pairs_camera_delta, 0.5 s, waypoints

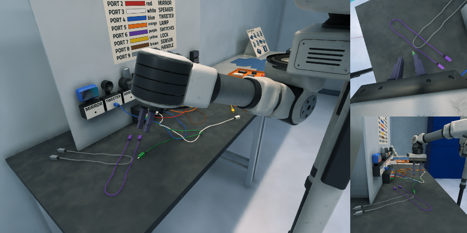R -112 38 718, -28 95 11, -73 -29 62, 27. Base. Camera 497, -4 -88 -47

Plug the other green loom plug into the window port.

position x=-14 y=+65 z=+43 rotation rx=-0.4 ry=-9.0 rz=-4.5 | base forward=+0 left=-1 turn_left=+0.0
